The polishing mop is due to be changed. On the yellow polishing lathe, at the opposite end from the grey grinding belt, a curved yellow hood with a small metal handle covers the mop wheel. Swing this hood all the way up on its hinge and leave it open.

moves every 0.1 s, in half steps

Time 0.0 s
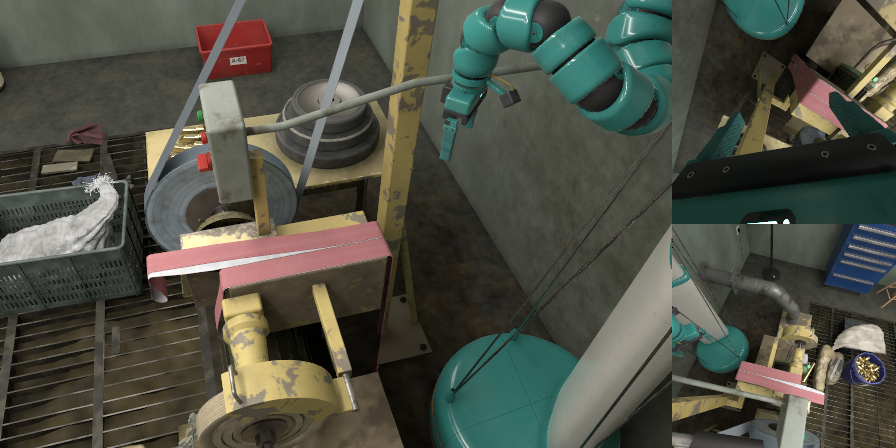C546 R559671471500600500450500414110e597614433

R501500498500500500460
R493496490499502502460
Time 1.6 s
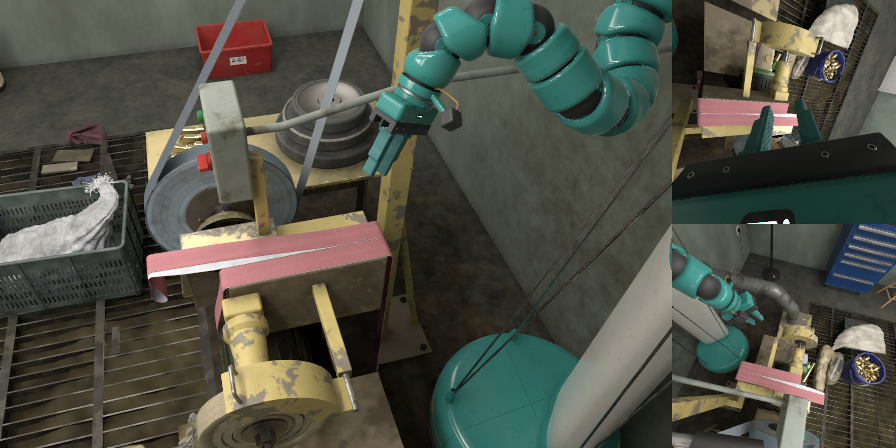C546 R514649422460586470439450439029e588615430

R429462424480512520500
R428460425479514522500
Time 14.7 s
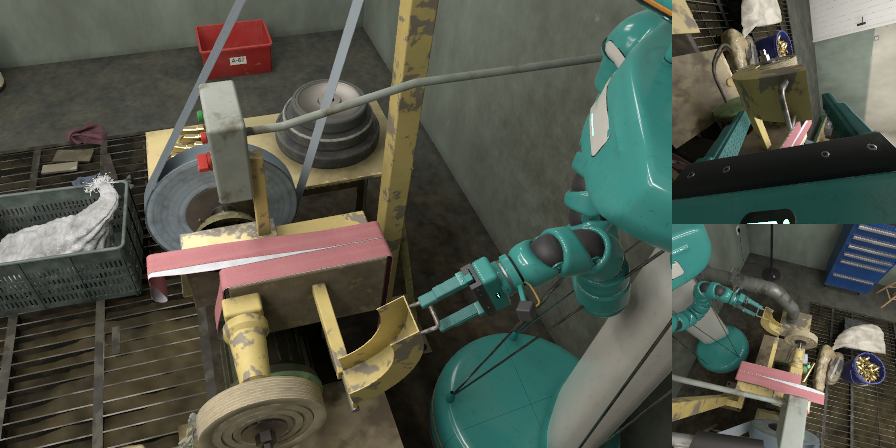C546 R540700386415547476455412488105e628713408

hold
hold
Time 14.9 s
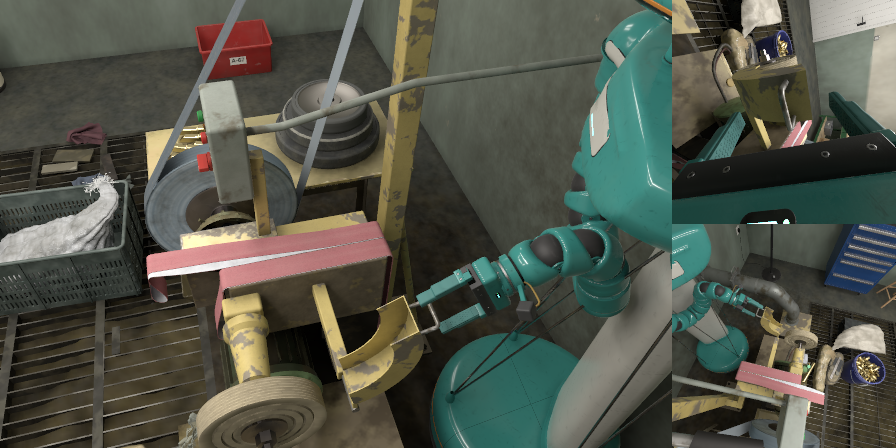C546 R540700386415547476455412488110e628713408

R499500504
R501498516500506503500
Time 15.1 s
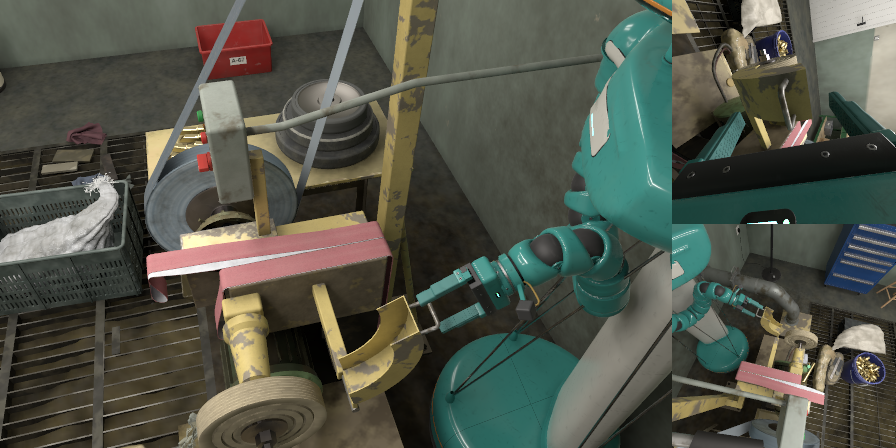C546 R540700387415547476455412488110e628713409

R503498530500512507500
R504498545500518510500
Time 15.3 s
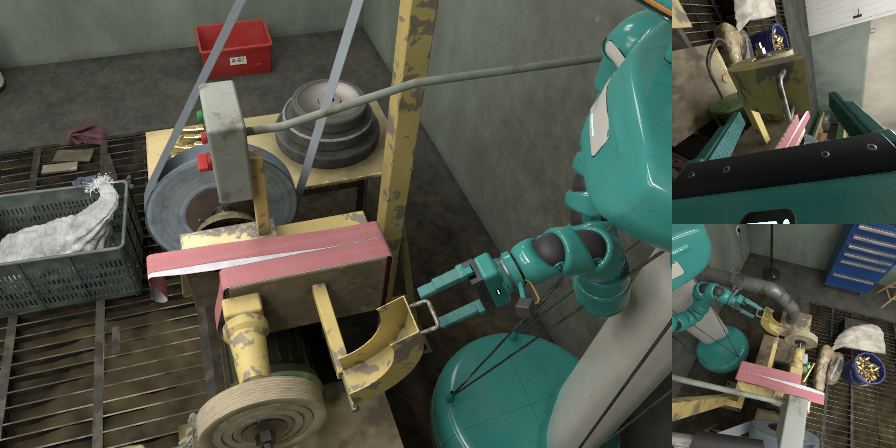C546 R540700391412544481457410491110e629715409

R504498560499522512500
R505496568499526514500
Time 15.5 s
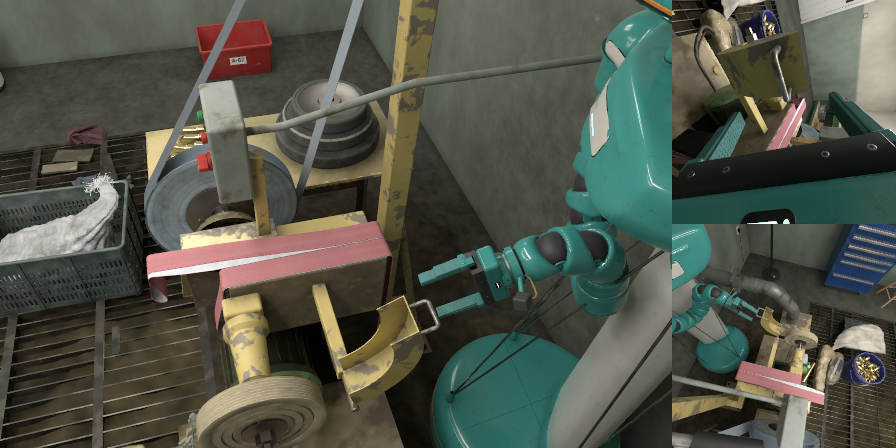C546 R540700398409540488460408495110e630718412

R505496571499528514500
R507496569499528514500
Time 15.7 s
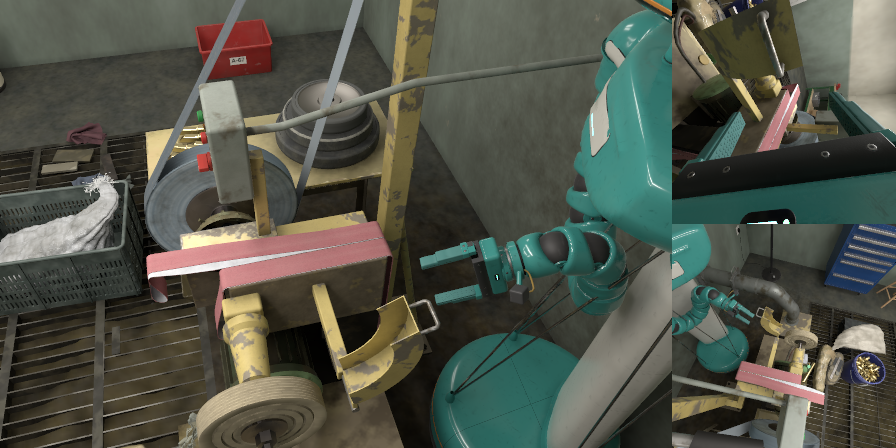C546 R541699405406535497465406499110e630722414

R506496566499526514500
R506496554501520513500
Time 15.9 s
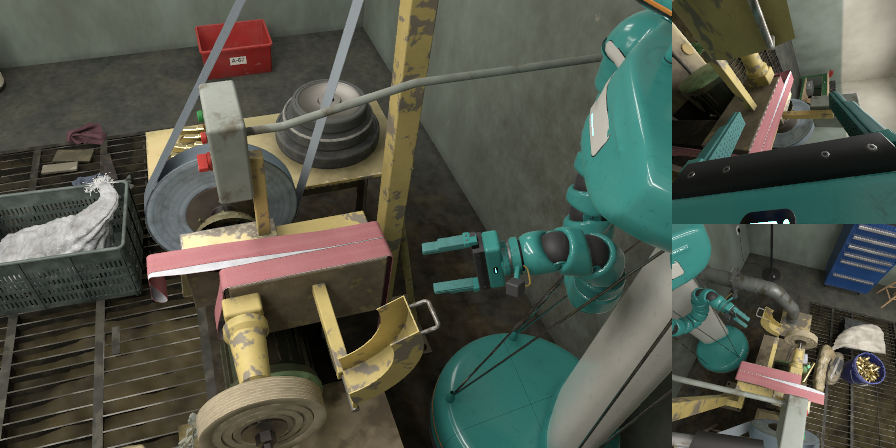C546 R542699412405530505470405502110e631725417

R504496535501514508500
R501500516
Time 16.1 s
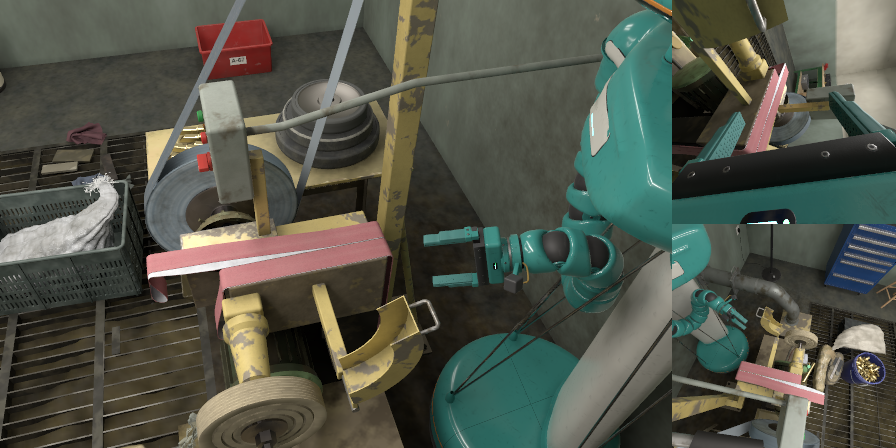C546 R542698415404528509472404503110e630728419

hold
hold
R500500500
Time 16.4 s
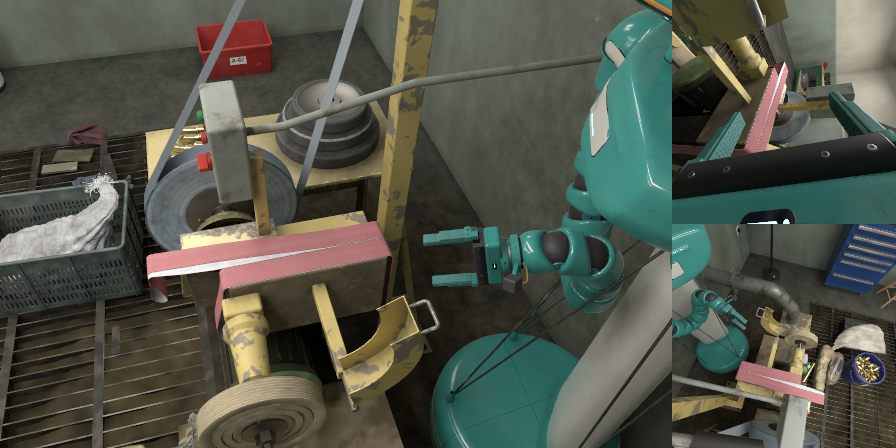C546 R542699416404528510473404503110e630728420

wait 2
R497502500
hold
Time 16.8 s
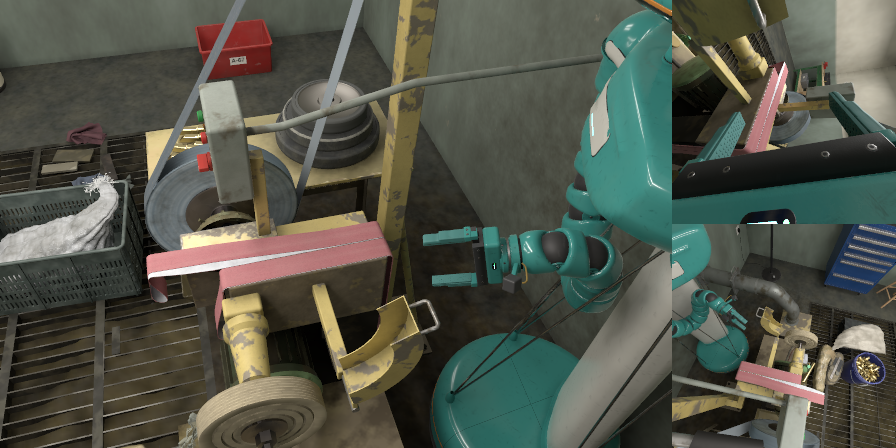C546 R542699416404528510473404503110e630728420

hold
hold
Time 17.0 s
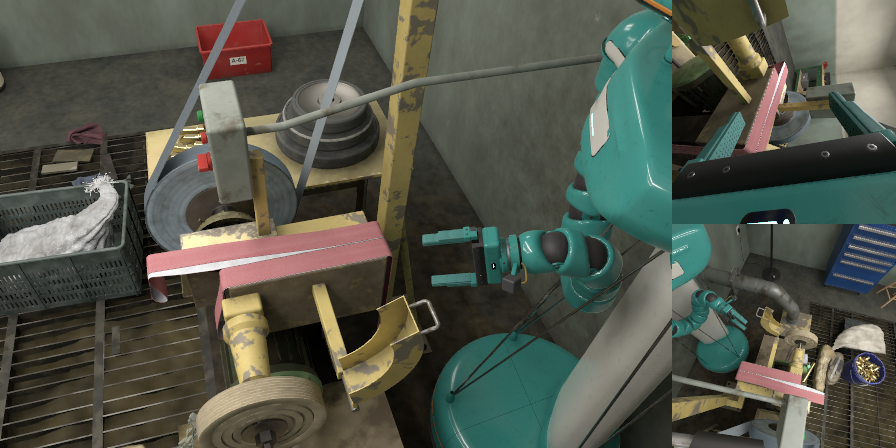C546 R542699416404528510472404503110e630728420

hold
hold
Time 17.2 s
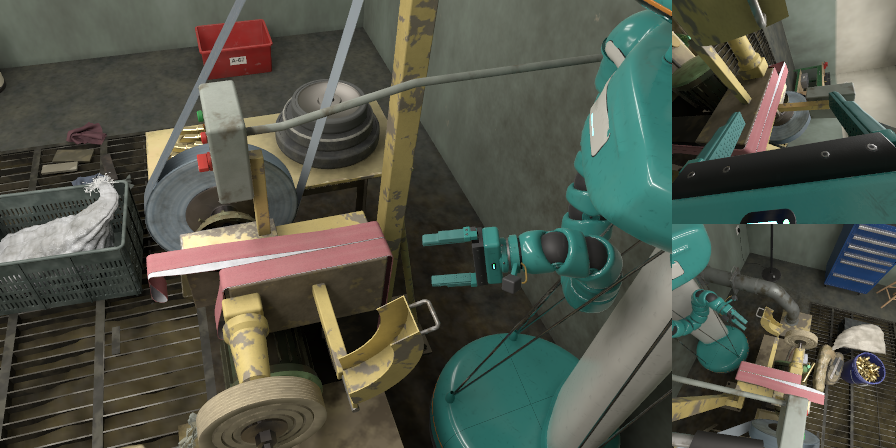C546 R542699416404528510472404503110e630728420

hold
hold
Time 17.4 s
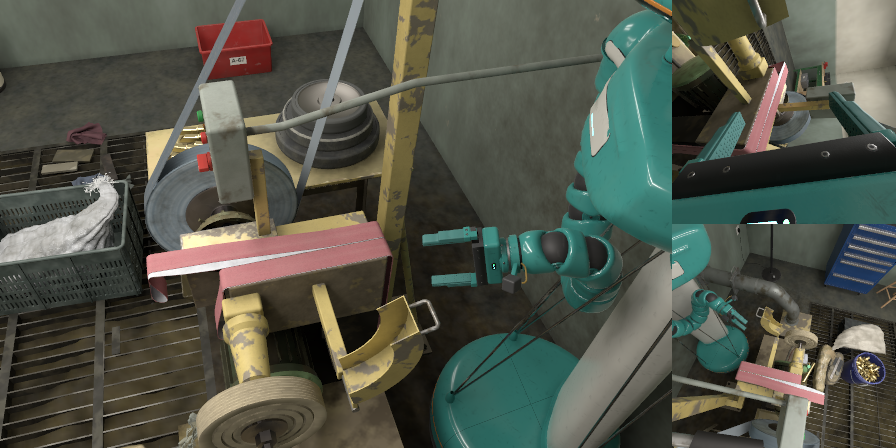C546 R542699416404528510473404503110e630728420

hold
hold
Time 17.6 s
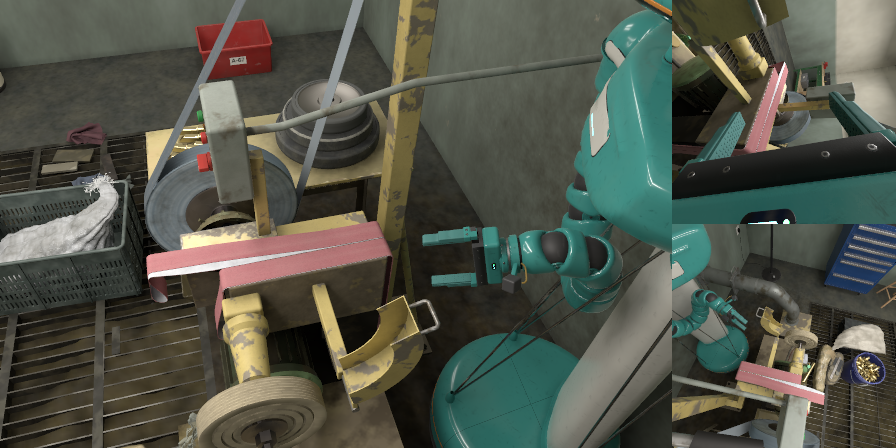C546 R542699416404528510473404503110e630728420

done
